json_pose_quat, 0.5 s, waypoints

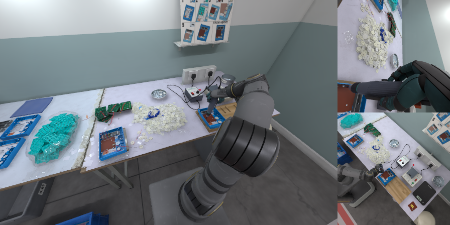R 399 -236 186, 38 -26 -89, 64 76 5, 31, tips 12 14 105, 21 58 105, 5 58 106. Base. Head -17 45. Camera 17 134 573, 68 -21 -71, -29 -96 0
{"arm": {"position": [0.399, -0.236, 0.186], "rotation": [0.228, 0.338, 0.911, -0.057], "gripper": 0.031, "thumb": [0.012, 0.014, 0.105], "index": [0.021, 0.058, 0.105], "middle": [0.005, 0.058, 0.106]}, "base": [0.000, 0.000, 0.000], "head": [-0.298, 0.787]}

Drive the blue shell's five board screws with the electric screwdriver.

{"arm": {"position": [0.398, -0.237, 0.186], "gripper": 0.016, "thumb": [0.012, 0.030, 0.102], "index": [0.019, 0.049, 0.103], "middle": [0.005, 0.051, 0.103]}}
